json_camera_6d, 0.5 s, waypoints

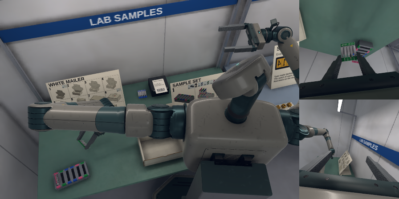R 343 -281 1094, -100 6 7, -1 -84 55, 128. L -353 230 1263, -53 75 39, 71 64 -29, 56. Base. Camera 1292, -2 -58 -81
{"right": {"position": [0.343, -0.281, 1.094], "rotation": [-0.087, -0.544, -0.835, -0.014, -0.837, 0.547], "gripper": 0.128}, "left": {"position": [-0.353, 0.230, 1.263], "rotation": [0.468, -0.126, 0.875, 0.709, 0.645, -0.287], "gripper": 0.056}, "base": [0.000, 0.000, 0.000]}

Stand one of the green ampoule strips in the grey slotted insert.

{"right": {"position": [0.343, -0.281, 1.094], "rotation": [-0.086, -0.544, -0.835, -0.014, -0.837, 0.547], "gripper": 0.128}, "left": {"position": [-0.454, 0.353, 1.173], "rotation": [0.402, 0.391, 0.828, 0.403, 0.736, -0.544], "gripper": 0.050}, "base": [0.000, 0.000, 0.000]}
